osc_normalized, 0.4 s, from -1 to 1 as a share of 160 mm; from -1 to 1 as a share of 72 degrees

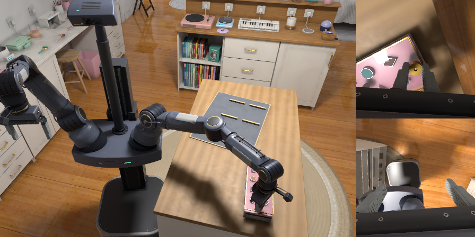R 397 -203 1284, 0 0 -100, 0 -100 0, 110. L 501 646 958, 0 0 -100, 69 -73 0, 23. Base. Camera 1144 317 1983, -76 1 -65, 2 100 -1

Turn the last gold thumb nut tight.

[0.000, 0.000, 0.000, 0.000, 0.000, 0.000, -1.00, 0.001, 0.001, -0.002, -0.001, -0.001, -0.648, 0.99, 0.000, 0.000, 0.000]
